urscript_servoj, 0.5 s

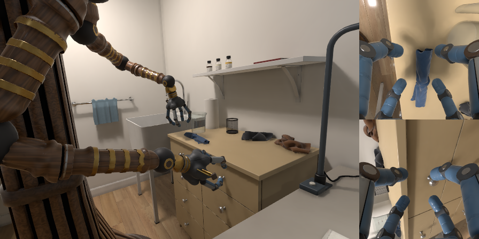R joints -14 -40 7 113 7 -10 -136, 464 -232 135, 89 11 -45, -40 67 -63, 60, tips 0 -40 179, 40 0 179, 0 40 178, -40 0 178. L joints 60 80 -119 117 53 -64 -66, 602 279 254, 24 0 -97, 69 70 17, 80, tips 0 50 179, 50 0 179, 0 -50 179, -50 0 179. Torso joints 463. Base. Camera 0 -781 494, 48 86 -18, 86 -50 -7
servoj([-0.2470, -0.7030, 0.1290, 1.9802, 0.1135, -0.1761, -2.3774]) # right
rq_move(177) # right
set_thumb([0.000, -0.040, 0.179]) # right
set_index([0.040, 0.000, 0.179]) # right
set_middle([0.000, 0.040, 0.178]) # right
set_ring([-0.040, 0.000, 0.178]) # right
servoj([1.0504, 1.3978, -2.0832, 2.0394, 0.9180, -1.1119, -1.1542]) # left
rq_move(151) # left
set_thumb([0.000, 0.050, 0.179]) # left
set_index([0.050, 0.000, 0.179]) # left
set_middle([0.000, -0.050, 0.179]) # left
set_ring([-0.050, 0.000, 0.179]) # left
set_torso([0.463])
set_base([0.000, 0.000, 0.0000])

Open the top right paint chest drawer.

servoj([-0.2262, -0.5922, 0.0475, 1.6188, 0.1200, 0.3102, -2.4366]) # right
servoj([1.0501, 1.3970, -2.0840, 2.0386, 0.9167, -1.1115, -1.1539]) # left
set_thumb([0.000, 0.049, 0.179]) # left
